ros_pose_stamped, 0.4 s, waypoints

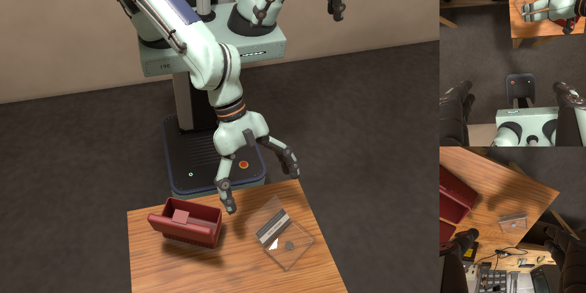R 784 -30 1034, 44 26 -86, -32 94 12, 135, tips 0 -80 177, 15 78 178, -15 78 178. L 520 112 1272, 0 0 -100, 0 -100 0, 152, tips 0 92 177, 15 -91 178, -15 -91 178. Camera 1173 -204 1673, -62 13 -77, 22 98 -1
right_pose: {position: {x: 0.7837, y: -0.0296, z: 1.0338}, orientation: {x: -0.140, y: 0.954, z: 0.100, w: 0.246}}
right_gripper: {position: 0.1349}
right_thumb: {thumb_x: 0.0000, thumb_y: -0.0798, thumb_z: 0.1768}
right_index: {index_x: 0.0152, index_y: 0.0776, index_z: 0.1784}
right_middle: {middle_x: -0.0152, middle_y: 0.0776, middle_z: 0.1784}
left_pose: {position: {x: 0.5201, y: 0.1123, z: 1.2717}, orientation: {x: 1.000, y: 0.000, z: 0.000, w: 0.000}}
left_gripper: {position: 0.1523}
left_thumb: {thumb_x: 0.0000, thumb_y: 0.0921, thumb_z: 0.1765}
left_index: {index_x: 0.0152, index_y: -0.0906, index_z: 0.1780}
left_middle: {middle_x: -0.0152, middle_y: -0.0906, middle_z: 0.1780}

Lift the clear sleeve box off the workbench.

right_pose: {position: {x: 0.8366, y: 0.0057, z: 0.9758}, orientation: {x: -0.192, y: 0.905, z: 0.119, w: 0.362}}
right_gripper: {position: 0.1354}
right_thumb: {thumb_x: 0.0000, thumb_y: -0.0798, thumb_z: 0.1772}
right_index: {index_x: 0.0152, index_y: 0.0779, index_z: 0.1775}
right_middle: {middle_x: -0.0152, middle_y: 0.0779, middle_z: 0.1775}
left_pose: {position: {x: 0.5200, y: 0.1123, z: 1.2718}, orientation: {x: 1.000, y: 0.000, z: 0.000, w: 0.000}}
